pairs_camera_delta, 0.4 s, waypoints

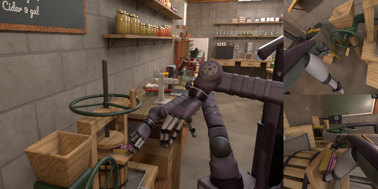R -61 285 1159, -72 69 8, 2 14 -99, 70, tips 15 1 139, 23 86 140, 7 86 141, -9 36 58, -23 36 52. L 131 153 761, 0 97 24, 89 -11 44, 114, tips 15 24 137, 21 -109 141, 4 -109 141, -13 -110 136, -28 -111 118. Camera 776, 0 -97 -24

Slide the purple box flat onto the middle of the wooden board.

R: position x=+0 y=+0 z=+0 grip=+12 thumb thumb_x=+0 thumb_y=-9 thumb_z=+0 index index_x=+0 index_y=+8 index_z=+0 middle middle_x=+0 middle_y=+8 middle_z=+0 ring ring_x=+0 ring_y=+0 ring_z=+2 little little_x=+0 little_y=+0 little_z=+1 | L: position x=+0 y=+0 z=+0 rotation rx=+0.0 ry=+0.0 rz=+0.1
